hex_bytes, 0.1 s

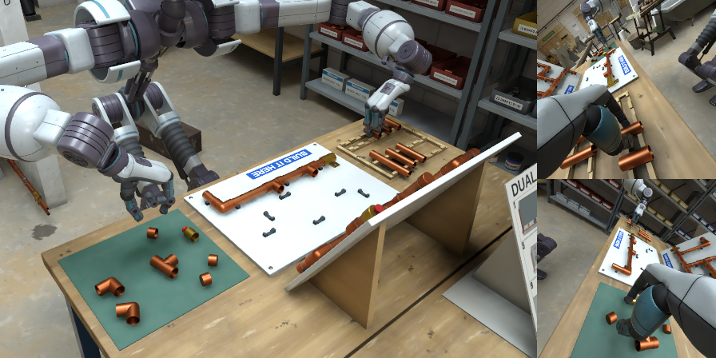R -237 718 892, -2 100 0, 88 2 47, 21, tips 21 29 153, 22 87 155, 9 54 92. L 370 776 1407, 0 100 0, 72 0 70, 5, tips 21 -41 153, 24 -77 155, 9 -56 79. Base. Camera 1607, 2 57 82, 100 -4 0

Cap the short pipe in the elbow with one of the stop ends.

7F17FE809802807720D25800800800800800800800800800800800800800800800FFF800800800800800800800800800800800800
